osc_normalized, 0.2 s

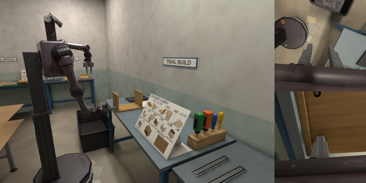R 506 -165 40, 97 -26 0, 1 1 100, 0. L 445 290 367, 0 0 -100, 100 0 0, 36. Base. Camera -175 -1370 556, 62 75 -24, 77 -63 0

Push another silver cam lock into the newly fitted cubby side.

[0.019, -0.007, 0.000, 0.000, 0.000, 0.000, 0.99, 0.000, 0.000, 0.000, 0.000, 0.000, 0.000, 0.35, 0.000, 0.000, 0.000]
